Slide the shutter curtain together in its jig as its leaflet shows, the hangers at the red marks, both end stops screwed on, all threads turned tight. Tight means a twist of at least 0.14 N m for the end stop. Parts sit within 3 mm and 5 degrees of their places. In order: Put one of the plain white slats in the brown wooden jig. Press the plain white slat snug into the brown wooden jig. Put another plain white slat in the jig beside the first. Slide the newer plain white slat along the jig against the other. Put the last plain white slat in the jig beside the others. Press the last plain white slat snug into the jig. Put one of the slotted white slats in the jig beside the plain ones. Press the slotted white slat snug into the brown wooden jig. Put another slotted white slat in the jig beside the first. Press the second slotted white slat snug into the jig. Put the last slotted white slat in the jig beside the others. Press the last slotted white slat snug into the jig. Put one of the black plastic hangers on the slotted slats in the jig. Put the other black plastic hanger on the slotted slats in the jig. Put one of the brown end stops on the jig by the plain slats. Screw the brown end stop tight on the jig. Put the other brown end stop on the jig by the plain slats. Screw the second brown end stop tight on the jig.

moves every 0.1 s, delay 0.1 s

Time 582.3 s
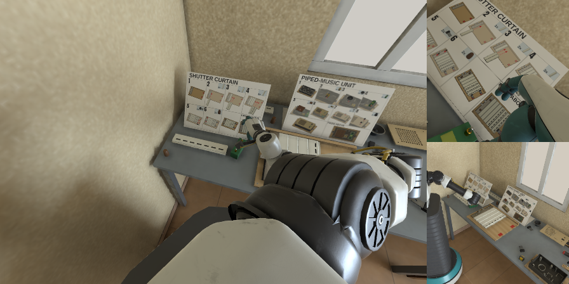C554 R535662380494591540486459590078t515500624i523593626m506593626r490540566l479539560e595589287 E458554

B518489576
B516490569
B514490563
B512491555
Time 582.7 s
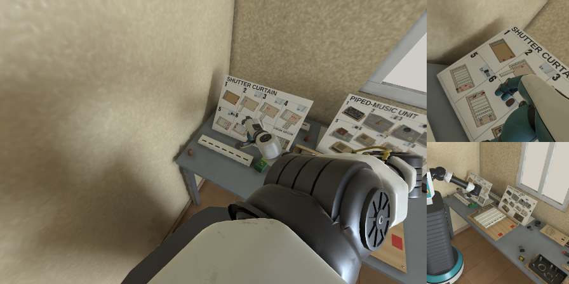C554 R535662379495591540486459590078t515500624i523593626m506593626r490540566l479539560e595589287 E458554

B510493545
B508495535
B505496524
B503498513
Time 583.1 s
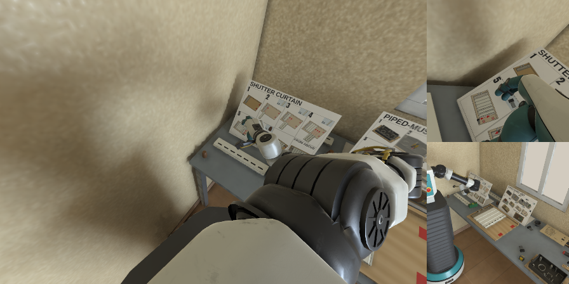C555 R535662379495591540486459590078t515500624i523593626m506593626r490540566l479539560e594589290 E458554

hold
hold
hold
hold
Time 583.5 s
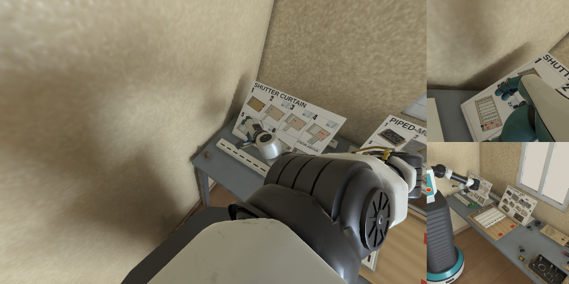C554 R535661379494591540486459590078t515500624i523593626m506593626r490540566l479539560e593589291 E458554

hold
hold
hold
hold
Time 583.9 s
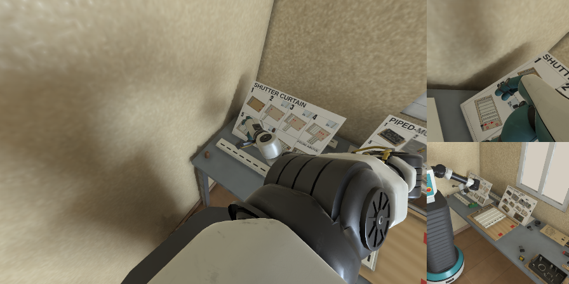C554 R535662380494591540486459590078t515500624i523593626m506593626r490540566l479539560e593589291 E458554

R498499499500496495500
R497501499500492490500
R496502499500487484500
R496504499500483479500
R495504498499479477500
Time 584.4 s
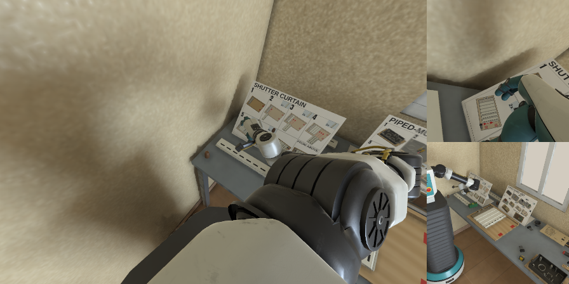C554 R535662379502592540472462588078t515500624i523593626m506593626r490540566l479539560e593589292 E458554

R495504496497478477500
R494503495495479477500
R494504493494479478500
R494504492493478479500
